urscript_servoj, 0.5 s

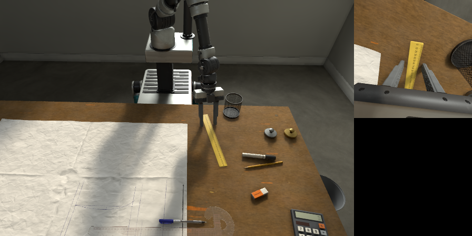R joints -31 42 -2 110 -18 13 36, 497 247 15, 28 6 -96, -21 98 0, 54. Torso joints 152. Camera 1289 135 804, -72 -3 -69, -4 100 -1
servoj([-0.5480, 0.7250, -0.0318, 1.9285, -0.3223, 0.2193, 0.6208])
rq_move(147)
set_torso([0.152])

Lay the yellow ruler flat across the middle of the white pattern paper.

servoj([-0.5465, 0.7243, -0.0318, 1.9306, -0.3228, 0.2174, 0.6197])
rq_move(254)
